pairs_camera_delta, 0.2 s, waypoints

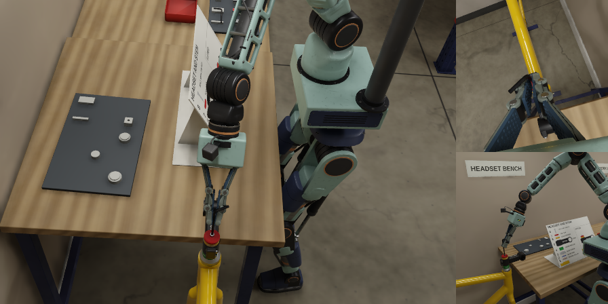R -29 135 1114, -11 95 31, -99 -11 -1, 4. Base. Camera 1167, 8 -66 -75

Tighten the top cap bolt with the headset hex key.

position x=+2 y=+3 z=+5 rotation rx=-0.2 ry=+6.2 rz=+6.6 grip=-4
